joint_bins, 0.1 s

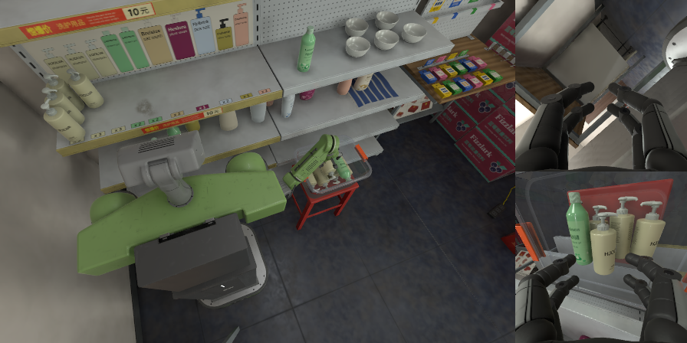R joints 74 7 35 85 53 -134 -113, 236 -690 755, 15 -34 -93, 2 94 -34, 71, tips 19 -44 146, 18 43 146, -18 43 146, -18 -44 146. L joints 1 -24 24 31 115 142 -104, -67 234 452, -97 14 -19, 4 -71 -71, 20, tips 18 18 146, 18 -18 147, -18 -18 147, -18 18 147. Torso joints 516. Base. Camera -269 -109 1863, 45 -16 -88, -34 -94 0

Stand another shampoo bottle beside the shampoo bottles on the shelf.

125 131 119 126 118 141 121 149 128 127 128 128 129 128 128 130 128 128 127 128 128 128 128 128 128 128 128 39 128 128 128 128 128 128 128 128 128 128 128 128 128 128 128 128
